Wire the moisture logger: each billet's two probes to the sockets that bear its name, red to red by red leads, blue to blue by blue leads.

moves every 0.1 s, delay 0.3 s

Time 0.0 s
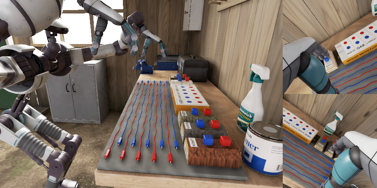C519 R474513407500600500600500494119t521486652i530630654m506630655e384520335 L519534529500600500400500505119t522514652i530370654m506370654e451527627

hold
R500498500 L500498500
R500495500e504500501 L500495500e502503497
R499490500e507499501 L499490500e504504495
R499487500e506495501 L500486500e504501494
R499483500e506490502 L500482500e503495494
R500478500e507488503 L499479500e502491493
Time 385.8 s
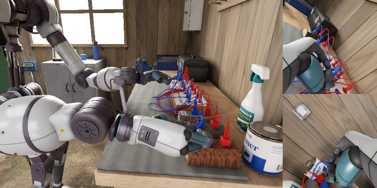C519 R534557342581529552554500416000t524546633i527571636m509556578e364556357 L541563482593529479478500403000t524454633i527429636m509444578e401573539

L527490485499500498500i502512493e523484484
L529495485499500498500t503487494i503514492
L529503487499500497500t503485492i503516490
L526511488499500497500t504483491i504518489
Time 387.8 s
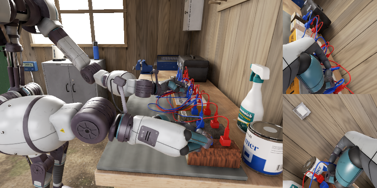C519 R535556343580529552554500416000t524546633i527570635m509556578e365556357 L562570466595521478477500403000t523453634i527429637m509444578e419559523

L509499510t504479487i504522485
L510499511t504477486i503524484
L506499508t503480488i503521486m500500499
Lt503484491i503518489m500499498
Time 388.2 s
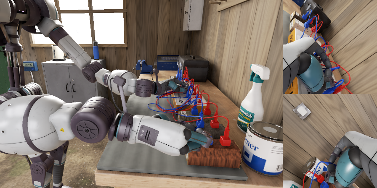C519 R534557342581529552554500416000t524546633i527570635m509556578e364556357 L564569468595521477477500403000t524452634i528429637m509444578e420557525

L500500501t503486493i503515491m500499499
Lt503484491i503518489
Lt502486493i501515491m500500501
R500500500 Lt502488494i498512493
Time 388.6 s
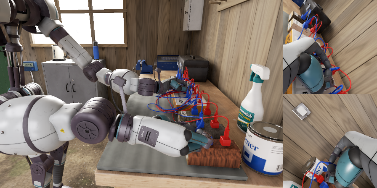C519 R534557342581529552554500416000t524546633i527570635m509556578e364556357 L565569470595521478477500403000t523453634i528429637m509444577e421557526

Lt503487493i500514492m500501501
Lt502488494i499512493
L501501501t503486492i501515491
Lt503483490i503517489
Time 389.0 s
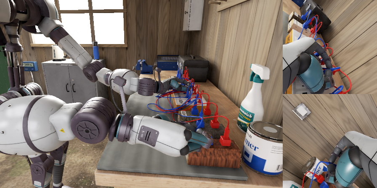C519 R534557342580529552554500416000t524546633i527570635m509556578e364556357 L565569470595521478477500403000t523453634i529430637m509444578e421557526

Lt503485492i502515491
Lt503483490i502517489
R501499501 L501500500t504480488i502520486
R504499504 L500502499t502482490i498517489
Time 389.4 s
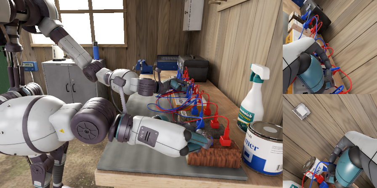C519 R534557342580529552554500416000t524546633i527570635m509556578e364556357 L565569470595521478478500403000t524453634i530430637m509444578e421557526

R508499509 L500505499t503485491i500516490
R513499516500500499500 L500507499t504482490i503518488
R518498521501500498500 L501506500t504480488i503520486
R521499524501500498500 Lt505478487i504522485
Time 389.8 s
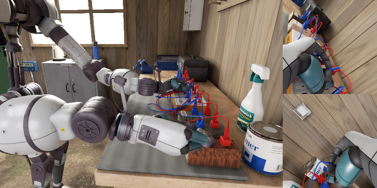C519 R536556344580529552554501416000t524546633i527570635m509556578e366557359 L565570470595521478477500403000t523453634i529430637m509444578e421557526

R523501524501500498500 Lt505476485i506524483
R523504524502500497500
R521506522503500496500
R518511517503500495500
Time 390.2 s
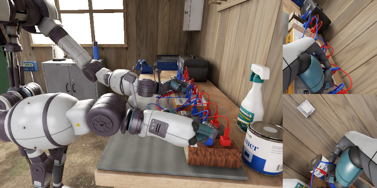C519 R544556354581526552554500416000t524546633i527570635m509556578e374560367 L565570469595521478478501403000t523453634i527430637m509444578e421557525

R513512512502500495500
R507512507
R503509502
R502507500
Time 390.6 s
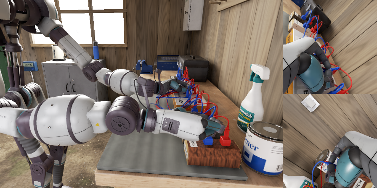C519 R551559361582519554555500416000t524546633i527570635m509556578e380561373 L565570469595521478478501403000t523453634i527430637m509444578e421557525

R501507500
R501505500
R501504500
hold
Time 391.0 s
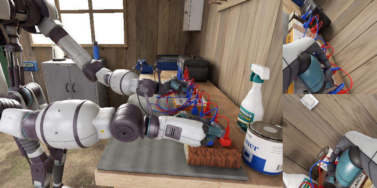C519 R552564362582518554555500416000t524546633i527570635m509556578e380561374 L565570469595521478478501403000t523453634i527430637m509444578e421557525

Rt501510496i503487491
Rt501512495i503485490
Rt502515493i504483488 L501505502
R502501499t502518491i503480486 L501505501
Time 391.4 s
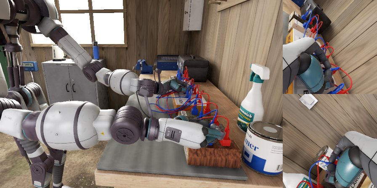C519 R552564362582518554555499416000t524546633i527570635m509556578e380561374 L565570469595521478478500403000t523453634i527430637m509444578e421557525

R505500499t501517492i499483489 L503504499
R506501500t503514493i502484489 L503504497
R507501500 L501504497
R506501500t502510495i502487491m500500499 L498503498
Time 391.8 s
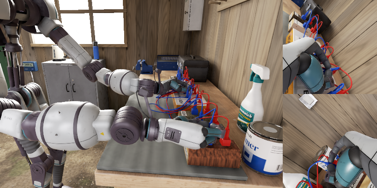C519 R552564362583518554555499416000t523546633i528570635m509556578e381561373 L565570469595521478478500403000t523453634i527430637m509444578e421556525

R504502501t501512495 L496503498500500500500
R502504501t502514493i502484489m500499500 L496504498
R499504500t502517491i501483488 L496504497
R497504500t503519490i502481487m500500501 L495504497
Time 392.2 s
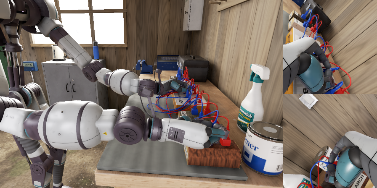C519 R554564362582518554555499416000t524546633i531569635m509556578e383560374 L565570468595521478477500403000t524453634i527430637m509444578e421557524

R496505500501500500500t504521489i505479485 L495504498
R496504501 L495504499
R496502501t503520489
R495503501i505478484
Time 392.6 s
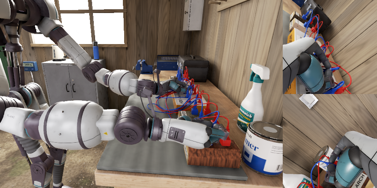C519 R553565362582518554555500416000t524546633i527570635m509556578e382560374 L563570467595521478477500403000t524453634i527430637m509444578e420558524

R495503500
R496503499 L500503500
hold
hold
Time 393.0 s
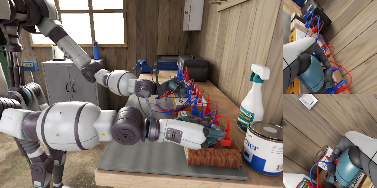C519 R552565362583517554555499416000t524547633i527571636m509556578e380561373 L562570467595521478477500403000t524453634i527430637m509444578e419558524

hold
hold
hold
hold
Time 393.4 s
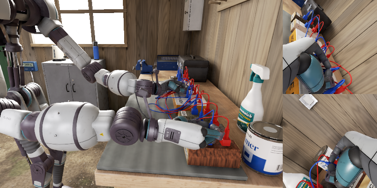C519 R551565362583517554555500416000t524547633i527571637m509556578e380561373 L562570467595521478477500403000t524453634i527430637m509444578e419558524

hold
hold
Rt504519491i505477482
hold
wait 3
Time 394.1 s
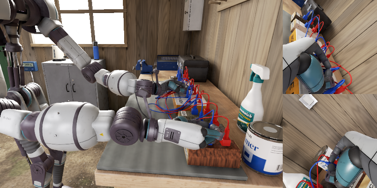C519 R551565362583517554555500416000t524547633i527571637m509556578e380561373 L562570467595521478477500403000t524453634i527430637m509444578e419558524

hold
hold
hold
hold
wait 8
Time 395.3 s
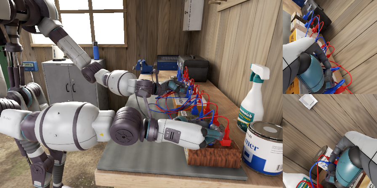C519 R551565362583517554555500416000t524547633i527571637m509556578e380561373 L562570467595521478477500403000t524453634i527430637m509444578e419558524

R497503498500500501500 L501500500
R495503497 L502498501
R495504496499501502500 L505498502
R495504495 L508498502t504479488i505521486e507494501
R494504495499500502500 L508500502t503483491i504518489m500499498
R494504495 L508502502t502487493i503514491
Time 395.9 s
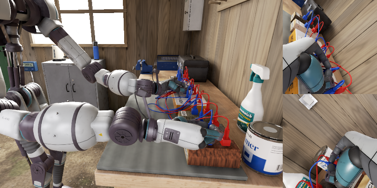C519 R550565361583519553554499416000t524546633i527571637m509556578e379562373 L564569468595521478477500403000t524453634i527430637m509444578e420558525

R495504495 L504504500t502488494i503513492m500500499
R495505496500500502500 L501505499m500500501
L498506499
L496504498t502486493i502514491m500500501
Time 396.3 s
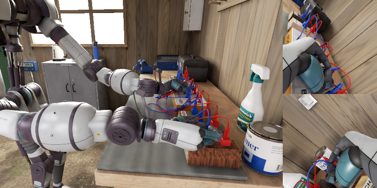C519 R549565360582520553555499416000t524546634i527570636m509556578e378562372 L566570469595521478477500403000t523453634i527430637m509444577e422556524

L494504497t502484491i502516490
L493504496t503482490i503518488
L493505496t503480488i503521486
L493505496t504478487i505523485m500500501
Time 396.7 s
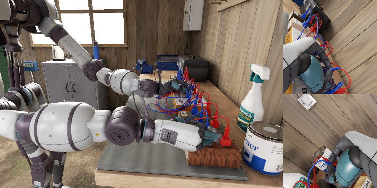C519 R549565360582520553555500416000t524545635i527570636m509556578e377561372 L565570468595521478477500403000t524453634i528430637m509444578e421556524

L493504496t504476485i505525483
L493504497i505525483
L495504498
hold
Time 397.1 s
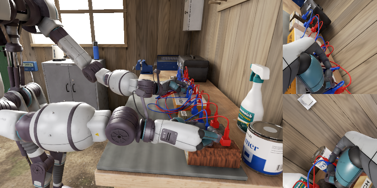C519 R549565360582520553555500416000t524545635i527570636m509556578e377562372 L563570467595521478477500403000t524452634i527429638m509444579e420558524

hold
hold
hold
hold
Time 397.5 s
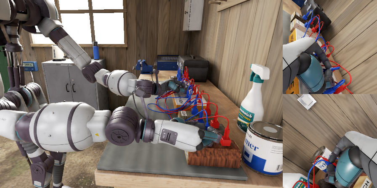C519 R549565360582520553555500416000t525545635i527570636m509556578e377562372 L562570467595521478477500403000t524452634i527429638m509444579e419558525

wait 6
R498505498 L497504501500500502500
R499506498 L496503502501500504500
R499508498 L495503504501500505500
R499509498 L496503504501499505500
R499510499 L497503504501499505500
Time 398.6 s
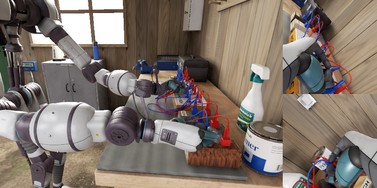C519 R549565360582520553555500416000t525545635i527570636m509556578e377561372 L561570467594524478477500403000t524452634i527430638m509444579e419559525

R499510499 L497503504501500505500
R498511499 L497503504501500504500
R498512499 L498503503501500503500
R498513499 L499503501
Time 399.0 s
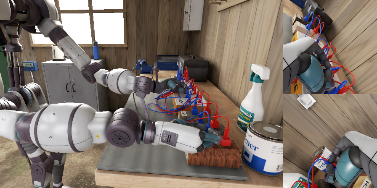C519 R549567359582520553555500416000t527545635i527570636m509556578e378561372 L560570469593531478477500403000t524452634i527430638m509444579e418559527

Rt501523485i504479486
R498513500
R498512500
hold
